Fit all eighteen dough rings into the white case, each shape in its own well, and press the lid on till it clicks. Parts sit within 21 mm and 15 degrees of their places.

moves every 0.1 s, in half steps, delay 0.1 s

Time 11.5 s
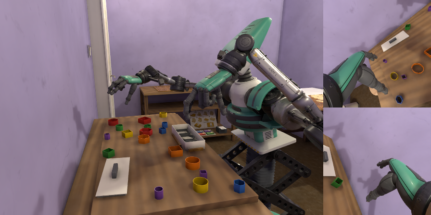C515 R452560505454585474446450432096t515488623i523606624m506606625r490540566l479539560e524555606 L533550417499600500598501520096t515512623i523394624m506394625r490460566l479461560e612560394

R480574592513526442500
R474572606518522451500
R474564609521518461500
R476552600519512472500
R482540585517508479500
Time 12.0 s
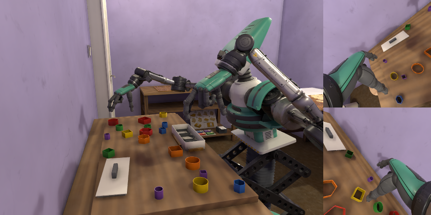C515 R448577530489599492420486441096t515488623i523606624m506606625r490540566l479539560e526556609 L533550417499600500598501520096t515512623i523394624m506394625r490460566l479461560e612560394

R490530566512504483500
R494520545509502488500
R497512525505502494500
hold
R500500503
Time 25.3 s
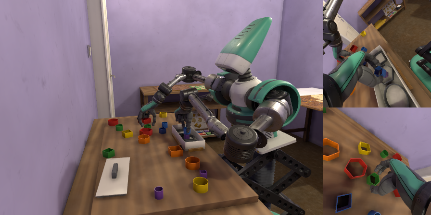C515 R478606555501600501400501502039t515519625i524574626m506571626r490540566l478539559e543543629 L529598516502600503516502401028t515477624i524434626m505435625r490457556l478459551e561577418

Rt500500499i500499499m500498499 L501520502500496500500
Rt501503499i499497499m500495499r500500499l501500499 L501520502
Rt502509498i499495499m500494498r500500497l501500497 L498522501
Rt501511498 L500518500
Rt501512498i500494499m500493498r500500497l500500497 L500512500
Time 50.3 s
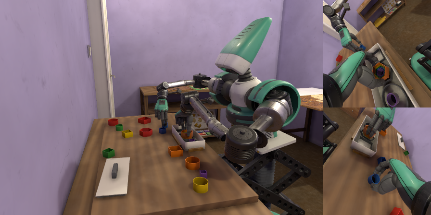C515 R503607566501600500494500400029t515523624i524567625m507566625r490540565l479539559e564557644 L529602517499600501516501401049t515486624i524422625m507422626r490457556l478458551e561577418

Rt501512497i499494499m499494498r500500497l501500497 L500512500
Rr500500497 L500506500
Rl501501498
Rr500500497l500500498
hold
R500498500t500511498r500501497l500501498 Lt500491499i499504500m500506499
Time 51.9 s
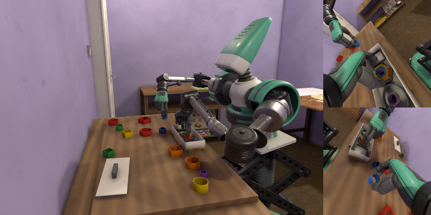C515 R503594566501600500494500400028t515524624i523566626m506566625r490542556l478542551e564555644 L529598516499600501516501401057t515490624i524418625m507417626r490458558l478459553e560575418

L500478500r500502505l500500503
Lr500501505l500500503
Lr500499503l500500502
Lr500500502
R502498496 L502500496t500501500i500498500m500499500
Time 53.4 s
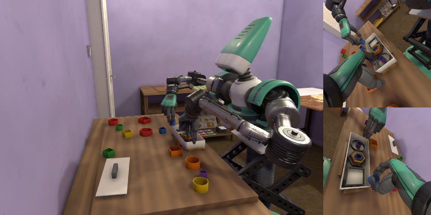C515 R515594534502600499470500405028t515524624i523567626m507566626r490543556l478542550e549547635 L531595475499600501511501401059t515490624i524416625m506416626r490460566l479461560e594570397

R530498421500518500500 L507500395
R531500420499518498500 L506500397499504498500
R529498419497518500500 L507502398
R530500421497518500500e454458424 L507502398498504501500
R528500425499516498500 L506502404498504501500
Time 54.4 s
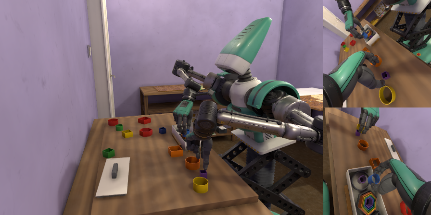C515 R527595498501600499446500416028t515524624i523567626m507566626r490543556l478542550e529531603 L534596428500600501505501400059t515490624i524416625m506416626r490460566l479461560e612562394

hold
L501500502
R503500500 L500502500t500497500i500503500m500503500
R523506497500500503500 L500514500t500492500i500509500m500509500
R542510495501500504500 L500528500501500502500t500488500i500512500m500512500
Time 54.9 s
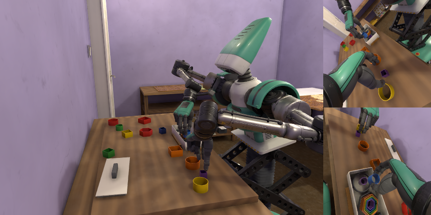C515 R528595498502600499445500417028t515524624i523567626m507566626r490543556l478542550e528531602 L534596427500600500505500400057t515489624i524417625m506417626r490460566l479461560e612562394

R533512497 L502536499t500489500i500512500m500513500
R513514497e499494488 L502536499t500490500i500512500m500513500
R503516500e498500494 L501530502t500490500i500512500m500512499
R498518501e496506495 L501520502498502501500t500490500i500505500m500506499
R498520501 L501510502t500496500i500505500m500504500
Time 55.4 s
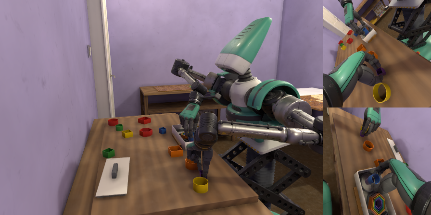C515 R534599497500600499445499417028t515524624i523567626m507566626r490543556l478542550e527530599 L534605427500600501505501400020t515472625i524437626m506438625r490460566l479461560e614562394

R500518500 L500504500500500500500t501497498i499502499m500502499
R501520502 Lt501493497i499504498m500504498r500500498l500500498
R501522502 Lt501489496i499504498m499505497r500500497
R500520500 Lt501489497r500500497l501500497
R500512500 Li500505499m500505498r500500497
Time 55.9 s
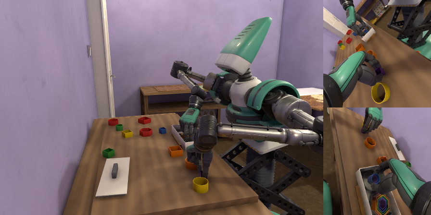C515 R534605497500600499445499416028t515524624i523567626m507566626r490543556l478542550e525533598 L534606427499600501505501400018t515471624i523438625m506439625r490460564l479461558e614562394

R500506500 Lr500500497l501499497
Lt500490498i499505499r500500497
hold
Lr500499497l500500498
Rt501509499i500495499m499496499 L500498500
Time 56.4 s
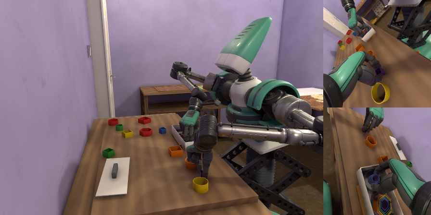C515 R534606497500600499445499416028t515524624i523566626m507566626r490543556l478542550e525534598 L534606427499600501505501400018t515471624i524438625m507439625r490460560l479460554e614562394

Rt500503500i500498500m500499500 L500486500
R500502500t500499500i500501500m500501500 L500470500r500499498l500499498
Ri499502500 L501456502
Rt500498500i500502500m500502500 L501450502
R500496500t500498500i500503500m500503500 L500456500r499499499l500499499
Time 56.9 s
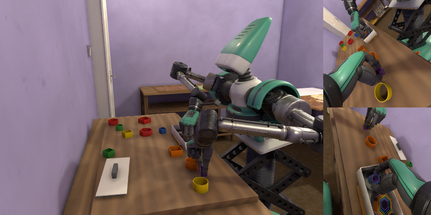C515 R534606497500600499445499417031t515522624i523568626m507567626r490543556l478542550e525534597 L534599427499600500505501400018t515471624i523438625m507439625r490458557l479459551e613561394

R501486502t500496500i500503500m500504500 L500468500
R500470500t500498500i500504500m500505500r500499502l500499501 L500484500
R502456499t500501500r500498506l501498505
R502454499r500499505l500498504e513474507
R501462502r500499503l501499506
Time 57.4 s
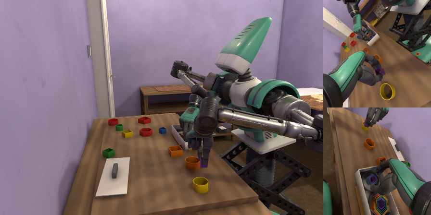C515 R534601497500600499445499417039t515519624i524573626m507573626r490542558l478541552e526531599 L534593427499600500505500400018t515471624i523438625m507439625r490458556l478458551e612561394

R500478500r500500502l500499504
R500492500r500500502l501499504
Rr500500502l500500502
Rr500500502
R497500502500502500500t500498500i500502500m500501500r500500502 L498498504500498500500
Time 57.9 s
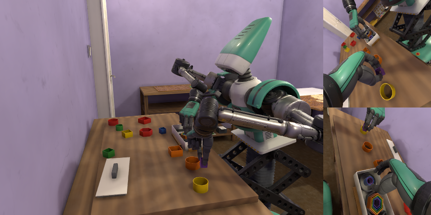C515 R534596497500600499445499417038t515521624i524573626m507574626r490541564l478539559e528528600 L534593427499600500505501400018t515471624i523439625m507439625r490458556l478458551e612561394

R478500514500508500500t500492500i500507500m500507500r500500502 L490498523500488500500
R456500529500516500500t500487500i500512500m500512500 L480500546500478500500
R438498541500524500500t500484500i500516500m500516500r500499501 L472500565501470502500
R428498548500528500500t500486500i500513499m500513499e517508538 L469500575501464502500
R426500548500528500500e518504539 L470500579501462502500
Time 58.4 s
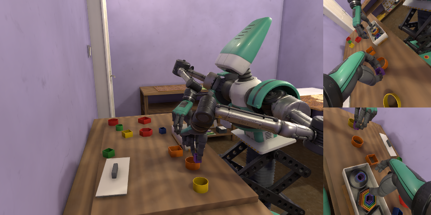C515 R521595505500600499432499427072t515504625i524591626m507590626r490540566l478539559e531531607 L528593440499600501526501403018t515471624i523439625m507439625r490458556l478458551e610563394

R426500548500530500500e515510532 L474500581501462502500
R426498548501530502500i500501500e512512529 L477498581501462502500e478504502
R426498548501528502500e511510524 L477498581501462502500
R426498548500528500500 L480498582501460502500
R426500548500530500500 L484502583501460502500
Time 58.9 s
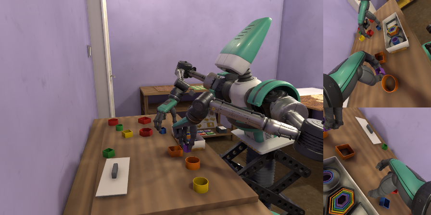C515 R501595518500600499415500447079t515500625i524593625m507593625r490540566l478539559e534534615 L522593462498600501558502419018t515471624i523439625m507439625r490458556l478458551e602565395

R426500548500530500500 L485500582501462502500
R426500548502528499500 L488500583502462499500
R426500548502528499500e502500503 L491500583502462499500
R426498548501530502500 L492500585501460502500
R427496546500530503500 L495498585501460502500
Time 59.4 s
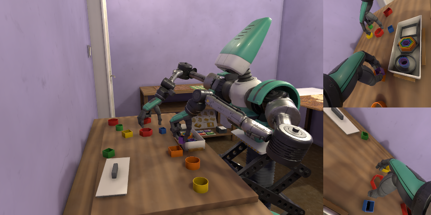C515 R483596529501600500405501470079t515500625i524593625m507593625r490540566l478539559e535535617 L519594482498600501581502441018t515471624i523439625m507439625r490458556l478458551e588570399

R427498546500528500500 L498498585501460502500e408506551
R426500548500528500500 L501500586501462502500
R426500548501530502500 L504500586501462502500
R427500546501530502500 L506500586503462500500
R427498546500528500500 L508500588503462500500
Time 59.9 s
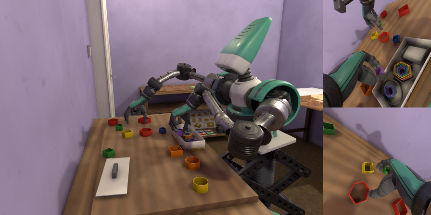C515 R461596543501600500400501500079t515500625i524593625m507593625r490540566l478539559e533537615 L520594507497600502597503476018t515471624i523439625m507439625r490458556l478458551e558572419

R427498546500528500500e486498478 L512500590502460499500e420474605
R428500548501528502500e485498474 L514498590500462500500e430442605
R433500544500528503500e484502472 L515498585501464502500e446428600
R438504541500526503500 L516498576503468500500e461434593
R451504531501520502500 L514498560502474499500e476446577
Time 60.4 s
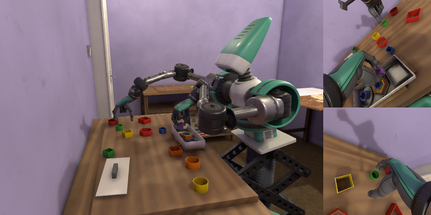C515 R444596555500600500403501523079t515500625i524593625m507593625r490540566l478539559e529537610 L523594528496600502600504508018t515471624i523439625m507439625r490458556l478458551e543562442

R463506521500514500500 L510500543502480499500e487460558
R480500510 L507498522e496476534
R495502504501502502500
R502498499 L501498502501500502500
L500500500
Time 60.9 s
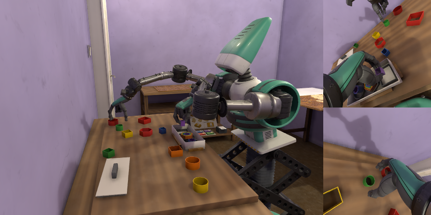C515 R437597559500600500405500532079t515500625i524593625m507593625r490540566l478539559e527538605 L525594536496600502598503519018t515471624i523439625m507439625r490458556l478458551e540553455

L500500500500500500500
R500502500t500502500i500496500m500497500
R500516500502500499500t500507500i500491500m500491500 L502504499500502500500e501494494
R500530500t500511500i500487500m500488500 L502510499e502486493
R500538500503500500500t500511500i500487500m500488500 L502522499498502501500e502482496
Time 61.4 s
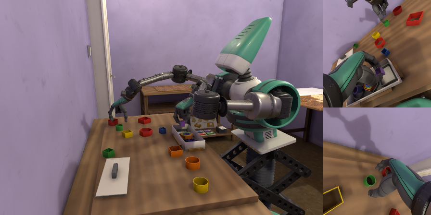C515 R437600559501600501405500532064t515506625i524584625m507585625r490540566l478539559e526540605 L525595536496600502598503519018t515471624i523439625m507439625r490458556l478458551e540552455

R500540500503500500500t500510500i500488500m500488500 L500534500e502478496
R500536500t500510500i500488500m500488500 L500538500e502480499
R500522500t500510500i500495500m500495500 L500532500e500490497
R500512500t500509500i500496500m500495500 L502522499
Rt501501500m499498500 L502514499
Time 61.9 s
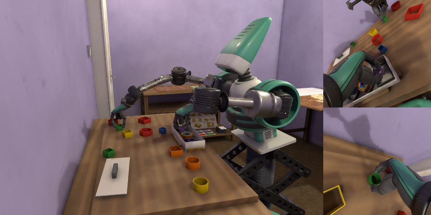C515 R437608559500600502405500531037t515520625i524571625m507572625r490540566l478539559e525542604 L525604536496600502598504518018t515471624i523439625m507439625r490458556l478458551e541549455

Rt501504499i499495499m499495499r500501498l501500498 L500508500
Rt501508498i499494499m500494498r500500497
Rt501509498m500496498r500500497l501500497
Rt501512498i500493499m500494499r500500497
Rt500512498r500500497l500500498
Rr500500497l500500498
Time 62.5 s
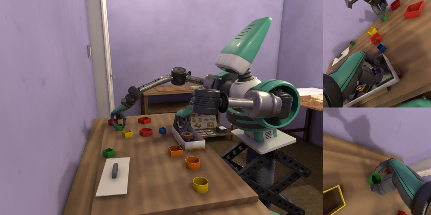C515 R437608559501600502405500531035t515519624i524569625m506569625r490540562l479539556e525542604 L525605536496600502598504518018t515471624i523439625m507439625r490458556l478458551e540549455

Rr500500497l500500498
hold
R500498500m500494498r500501497l500501498 Lt500492498i500503499m499504499r500499500
R500486500 Lt500497500i500501500m500501500r500499500
R501470502 L500500500t500501500i500499500m500499500r500501500
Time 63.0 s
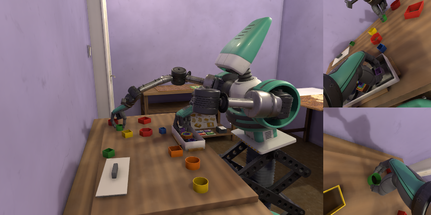C515 R437608559501600502405500532035t515519624i524568625m506569625r490541558l479540553e525542604 L525605536496600502598504518018t515472624i524438625m506438625r490457556l478458551e540549455

R503454500t501512498r499501499l500501499 Lt500501500i500499500r500501500
R502448499 Lt500502500i500498500m500498500
R502456499 L503496500i500498500m500498500
R500470500r500502499l500501499 L500488500
R500484500 L500472500t500499500i500498500m500497500r500500503l501502502
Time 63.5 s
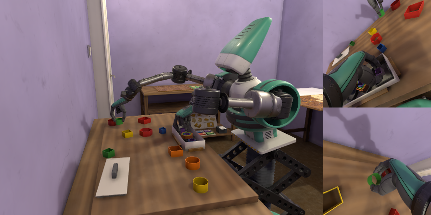C515 R437597559500600502405500531035t515519624i524568625m506569625r490542557l478541552e526539605 L525605536496600502598504518023t514474624i524436625m507436625r490458556l478458550e540549455

R500492500 L500458500i500498500r500501503l501502505
L502456499r500501507l500501504e506466498
L500464500l500501506e509454498
L501478502r500501504e507464499
Lr500500502
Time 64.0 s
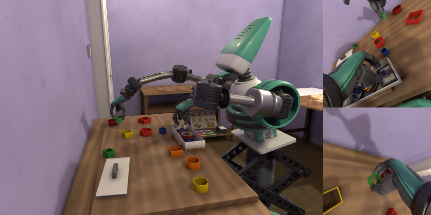C515 R437595559501600502405500532035t515519624i524568625m506569625r490543556l478542551e526538605 L525595536496600502598504518025t515473624i524434625m507433625r490459563l478460556e542543454

Lr500500502l501500502
Lr500500502
R504498499 L498500494500502500500t500502500i500497500m500498500
R525494486500502500500e504488505 L494500469500508500500t500508500i500492500m500492500
R548490473500504500500e509478505 L486500440500516500500t500513500i500487500m500487500
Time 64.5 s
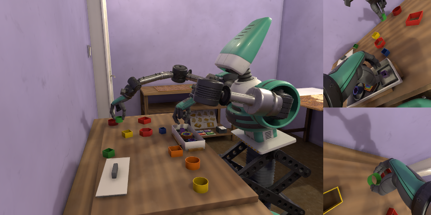C515 R437595559501600502405500531035t515519624i524568625m506569625r490543556l478542551e526539605 L525595535496600502598504518026t515473624i524433625m507433625r490460566l479461560e542541454

R568492460500506500500 L482500415500524500500t501516500i500484500m500484500
R578496454500506500500 L483502399499528498500t501518500i500483500m500483500
R580498453500506500500 L482500395499530498500t500518500i500483500m500483500
R583500453499506498500 L485500395500530500500
R584500452499506498500e505482494 L487500396498530501500e598522388
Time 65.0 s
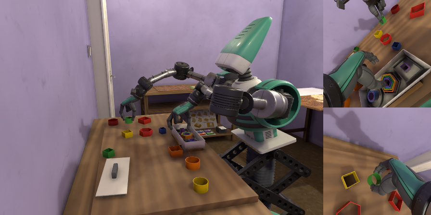C515 R454594549500600502407499536035t515519624i524568625m506569625r490543556l478542551e529534607 L520595513497600502600503496074t515497625i524408626m507409626r490460566l479461560e554544425

R584498452499506498500 L490500396497530500500e606518402
R583498453502506499500 L493500394499530498500e615524416
R583498453499506498500t502512498i498493498 L496500394499530498500e615524433
R584500452499506498500 L498500393497532500500
R584500452499506498500 L501500393497532500500
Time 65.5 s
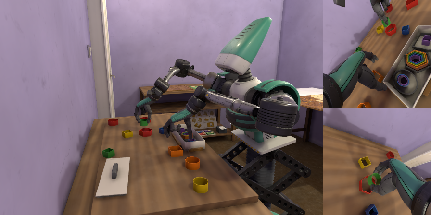C515 R479594535499600501409499542035t515519624i524568625m506569625r490543556l478542551e529529603 L517595482498600502594503465085t515504625i524403626m507403626r490460566l479461560e588552398

R583500451500506497500 L505502395499532498500
R582502452500508497500 L507500395499532498500
R583500453500506500500e494482449 L512500395499532498500
R583500453500506500500e495480445 L515500395498534501500
R584500452499506498500t500512498e496484442 L519500397498534501500
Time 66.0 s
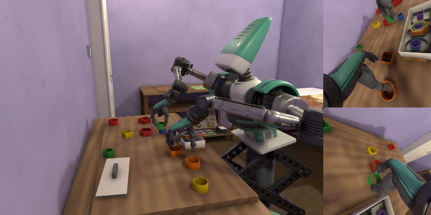C515 R501594522499600502412498547035t515519624i523568625m506569625r490543556l478542551e527525591 L519595454499600501579502439085t515504625i524403626m507403626r490460566l479461560e611556394

R584500452499506498500e495490438 L520502398499534498500
R583500453499506498500e500486434 L523502399499534498500
R583500453499506498500e515466428 L525500399499532498500
R578502457499506498500e521468426 L529502407499530498500
R571504460502506499500 L528500415497528500500
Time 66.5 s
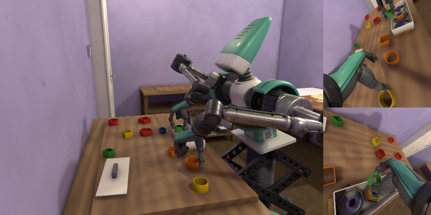C515 R521594511499600501415499552035t515519624i523568625m506569625r490543556l478542551e528520576 L524596429499600501560502420085t515504625i524403626m507403626r490460566l479461560e618557394

R557506469500504497500 L523500432497522500500
R541504478499502498500 L516500452499516498500
R520502490 L510500477499510498500
hold
hold
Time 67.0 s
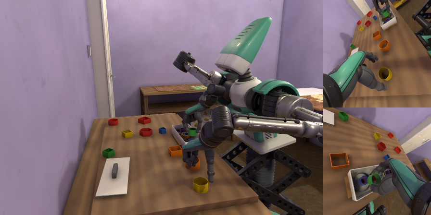C515 R534595503499600501416498555035t515519624i523568625m506569625r490543556l478542551e530518564 L529596413500600501545501411085t515504625i524403626m507403626r490460566l479461560e619557394

hold
hold
R496504475502500499500 L499512498t500498500i500502500m500502500
R491508456504500499500 L499528498t500493500i500508500m500508500
R493512465 L500538497t500489500i500511500m500512500
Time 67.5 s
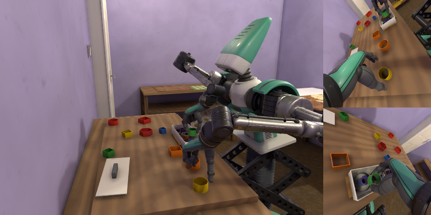C515 R533596500500600502416499555035t515519624i523568625m506569625r490543556l478542551e530520559 L529598413500600500544500410082t515502625i524405626m507404626r490460566l479461560e619557394

R497514487 L502536499t500490500i500511500m500512500
R500516500t499512498 L501528502t500490500i500511500m500512500
R501516502 L500518503t500490500i500511500m500512500
R501518502 L501510502t500491500i500510500m500505500
R501520502 L500504500t500491500i500506500m500505500
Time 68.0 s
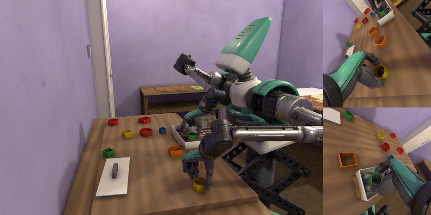C515 R533600497500600503416498555035t513519624i523568625m506569625r490543556l478542551e530522556 L529605413500600500544500410047t515486625i524423626m507424626r490460566l479461560e620558394

R501522502 Lt500500499i500501499m500502499
R500522500 Lt501496499i499503499m499504499r500500498l500500498
R500514500t502512498i499494499 Lt501491498i499505499m499506498r500500497
Lt501490499m500505499r500500497l501500497
Lt501488499i500507500m500507499r500500497
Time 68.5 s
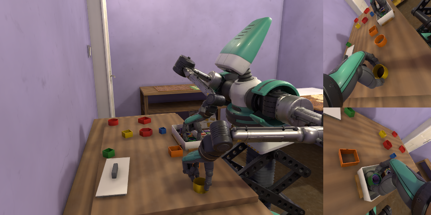C515 R533605497500600503416498555035t514519624i523568625m506569625r490543556l478542551e529524555 L529606413500600500544500410043t515484624i523426625m506426625r490460564l479461558e620558394

Li500507499r500500497l501499497
R500500500 Lr500500497
Lr500500497l500500498
Rt501509499i500495499m500496499 L500498500r500499497l500500498
Rt500503500i500498500m500498500 L500484500
